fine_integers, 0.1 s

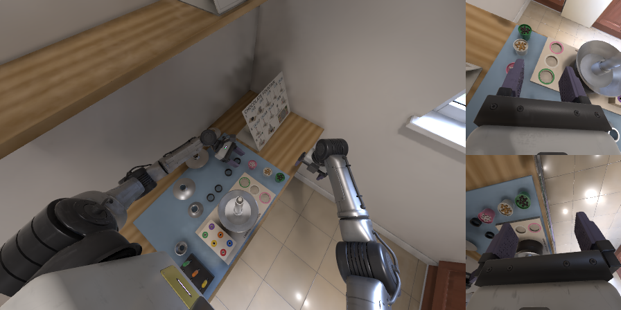R 628 -45 1030, 0 0 -100, 0 -100 0, 94. L 477 232 1000, 23 -85 -47, -96 -26 1, 58. Base. Camera 209 41 1663, 36 30 -88, 64 -77 0
62802,-4476,103039,31412,2,5,9400,47742,23219,100012,17953,-13665,10751,5827,0,0,0

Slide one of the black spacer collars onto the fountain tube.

62809,-4476,103042,31414,3,2,9400,50188,25080,95303,19000,-12615,11519,5827,-20,-1,0
